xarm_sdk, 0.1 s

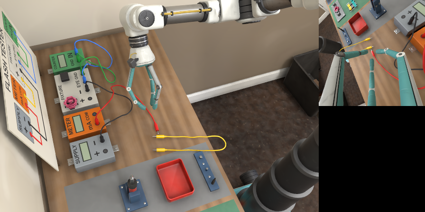R 390 -350 111, -1 59 -81, 45 -72 -53, 29, tips 0 -21 199, 18 10 200, -18 10 200. Base. Camera 577 194 981, -21 -51 -84, -95 31 5
arm.set_servo_cartesian([390.4, -349.7, 111.0, -146.6, -14.9, 22.1])
arm.set_gripper_position(141)
arm.move_thumb(0.0, -21.0, 199.1)
arm.move_index(18.3, 10.4, 199.9)
arm.move_middle(-17.8, 10.3, 199.6)
base.move(0.0, 0.0, 0.0)

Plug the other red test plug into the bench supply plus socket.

arm.set_servo_cartesian([380.3, -349.3, 113.6, -142.4, -8.0, 10.1])
arm.set_gripper_position(140)
arm.move_thumb(0.0, -20.9, 199.1)
arm.move_index(18.3, 10.3, 200.0)
arm.move_middle(-17.7, 10.3, 199.6)
base.move(0.2, 0.1, 0.0)
